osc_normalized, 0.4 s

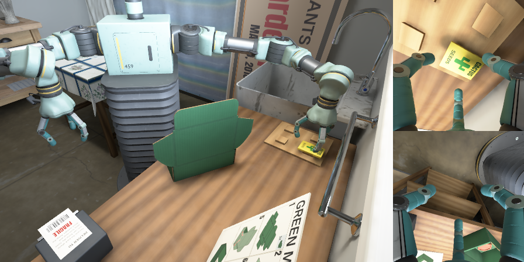R 423 -201 918, 0 0 -100, -64 77 0, 85, tips 0 -51 146, 44 25 147, -44 25 147. L 420 649 836, 0 0 -100, -27 96 0, 89, tips 0 53 146, 45 -26 146, -45 -26 146. Base. Camera 1028 166 1362, -80 6 -60, 8 100 0

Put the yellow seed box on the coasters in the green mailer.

[0.000, 0.000, 0.000, 0.000, 0.000, 0.000, -0.21, 0.000, 0.000, 0.000, 0.000, 0.000, 0.000, 0.000, 0.000, 0.000, -0.001, 0.013, -0.184, 0.000, 0.000, 0.000, -0.23, 0.000, -0.007, 0.000, 0.000, 0.000, 0.000, 0.008, 0.008, 0.000, 0.000, 0.000, 0.000]
